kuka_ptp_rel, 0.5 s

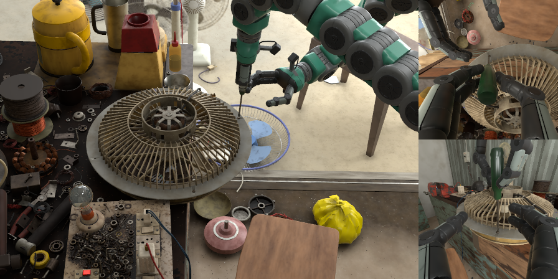R joints 32 19 -19 25 125 33 -68, 738 -89 136, 50 87 1, 86 -50 4, 66, tips 0 -42 145, 12 40 146, -12 41 147. L joints -11 23 -5 1 5 34 -52, 780 -54 189, 5 -4 -100, -27 96 -5, 12, tips 0 17 145, 12 -14 146, -12 -10 146. Camera 435 1195 1163, 24 -70 -67, -94 -35 3

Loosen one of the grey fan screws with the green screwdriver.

R: GRIP(66.0)
L: PTP_REL {A1 0.05, A2 0.03, A3 0.00, A4 0.00, A5 -0.02, A6 -0.03, A7 -0.06}
L: GRIP(0.0)
